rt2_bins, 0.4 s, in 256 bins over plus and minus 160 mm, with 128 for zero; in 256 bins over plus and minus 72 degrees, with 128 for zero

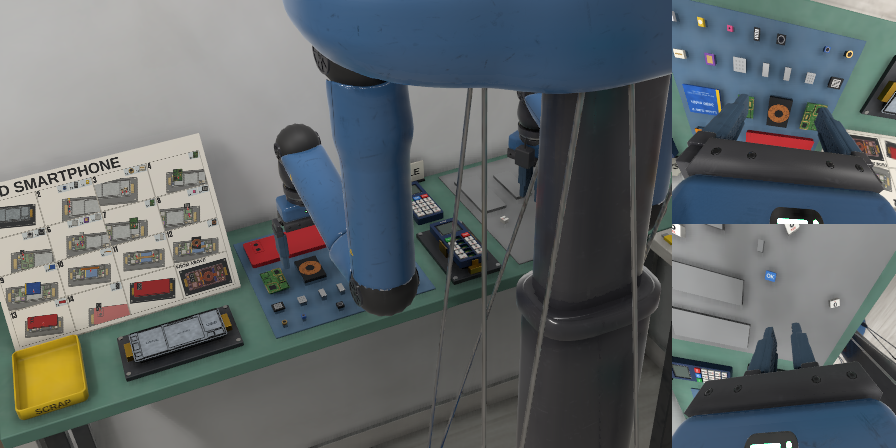R 386 -226 64, 0 1 -100, -90 -43 0, 23. L 373 239 82, 0 0 -100, 0 100 0, 94. Base. Camera -842 539 1006, 79 -23 -57, -34 -94 -9

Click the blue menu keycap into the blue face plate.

0 152 87 110 128 128 88 192 128 128 128 128 128 128 0 128 128 128
